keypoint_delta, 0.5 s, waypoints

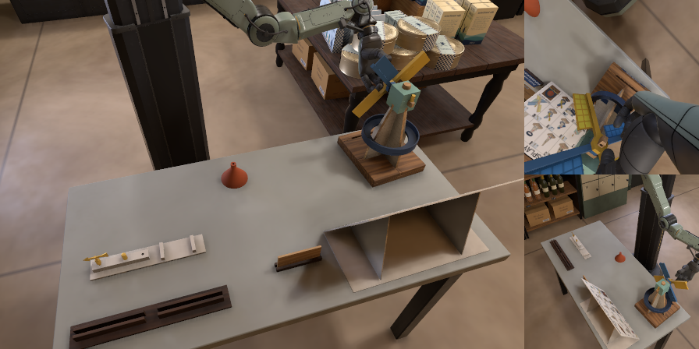R 385 616 969, 36 0 -93, -2 100 0, 27, tips 22 24 129, 22 89 130, 8 52 89, -13 48 79. Camera 876, 0 74 68, 100 0 0

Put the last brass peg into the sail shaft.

R499500502499496501499505501t500500500i500501500m500500501r500500500
